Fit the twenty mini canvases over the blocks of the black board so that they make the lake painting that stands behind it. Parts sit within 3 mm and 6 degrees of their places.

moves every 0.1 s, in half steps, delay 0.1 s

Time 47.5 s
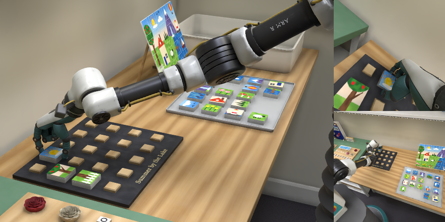C525 R429664541500600500407500536034t515513624i515580625m506545563r490543556l478542551e532597536

hold
R504490499i500502500
R504482501i500502500
R504470501i500501500m500499502r500499502l500499501
R504462499i500499500m500499506r500498503
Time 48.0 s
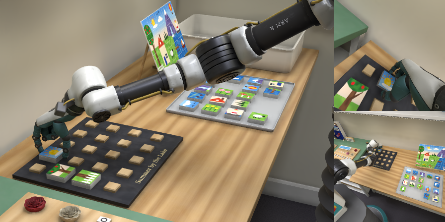C525 R429663541500600500407500536037t515511624i515582625m506544563r490543556l478542551e532597537

R503454503500496500500i500499500r500497505l500498505
R505454512498486501500t500501500m500500506r500499506l500499504
R511464523494472501500m500500506
R515480532489458502500r500500504l500500502
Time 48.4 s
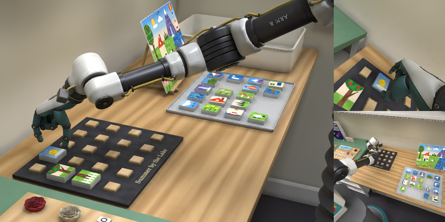C525 R429655543499600499405500530036t515512624i515582625m506543570r490540562l478540556e533593545

R518490535487452501500
R519494531485454501500l500500502
R521494524485458501500r500500501
R525494516485460501500l501500502
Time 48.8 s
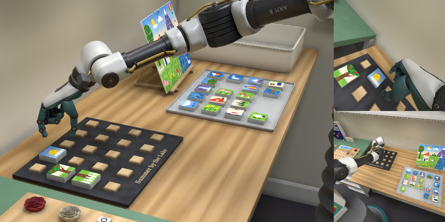C525 R432654549501600490400501499036t515512624i515582625m506543574r490540565l478540558e534582558

R528494511488460499500
R534494502486460497500
R541494493484462496500l500499501
R543494486485464494500
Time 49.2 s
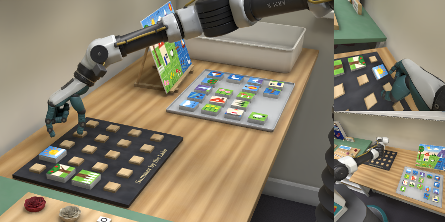C525 R437654552506598482404501472036t515512624i515582625m506543574r490540566l479540559e532575559

R542494481487472495500
R531496481491482496500
R521494491496492499500
R512494495498496500500
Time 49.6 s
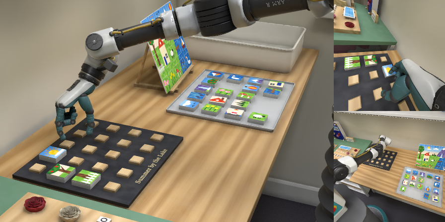C525 R443654549512596476410500456036t515512624i515582625m506543574r490540566l478539560e531575557

hold
hold
hold
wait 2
R508492494
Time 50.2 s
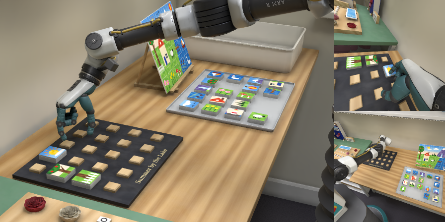C525 R444654549513596475411500455036t515512624i515582625m506543574r490540566l478539560e530575557

hold
hold
hold
hold
B495500499
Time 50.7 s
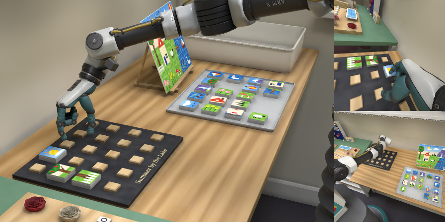C525 R444654549513596475411500455036t515512624i515582625m506543574r490540566l478539560e531575558

B486500496
B475499493
B465499490
B455499487
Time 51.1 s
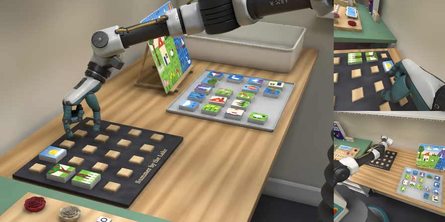C525 R448654556513596476410501456036t515512624i515582625m506543574r490540566l478539560e535575563

R512492501 B447499485
B441498483
B436498482
B433498481
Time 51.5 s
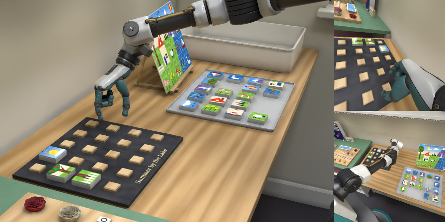C525 R467653583511596475408500460036t515512624i515582625m506543574r490540566l478539560e552574584

B431499481
B430499480
B431499480
B434498481
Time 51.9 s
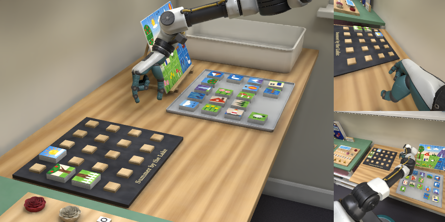C525 R492654614510596474406500466036t515512624i515582625m506543574r490540566l478539560e576574610

B438499482
B445499484
B450499486
B459499489
